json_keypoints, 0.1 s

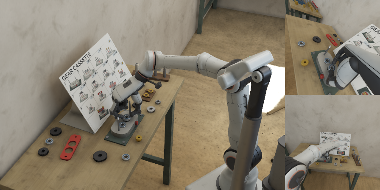R 544 237 47, -6 5 -100, 31 95 3, 15, tips 24 40 155, 25 89 157, 9 63 92, -15 60 82, -31 58 74. Base. Camera -624 947 1246, 65 -44 -62, -57 -82 -1
{"arm": {"points": [551.6, 231.4, 166.8, 538.6, 220.6, 46.8, 549.2, 253.5, 47.7], "thumb": [24.2, 40.0, 154.9], "index": [25.0, 88.9, 156.7], "middle": [9.1, 62.9, 91.9], "ring": [-14.7, 60.1, 81.8], "little": [-31.5, 58.2, 74.0]}, "base": [0.0, 0.0, 0.000]}

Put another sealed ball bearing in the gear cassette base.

{"arm": {"points": [550.7, 232.4, 166.0, 542.2, 228.1, 45.9, 548.3, 247.2, 46.5], "thumb": [24.4, 44.3, 152.9], "index": [25.6, 85.1, 154.9], "middle": [9.1, 62.7, 92.2], "ring": [-14.8, 60.1, 81.7], "little": [-30.9, 58.3, 74.2]}}
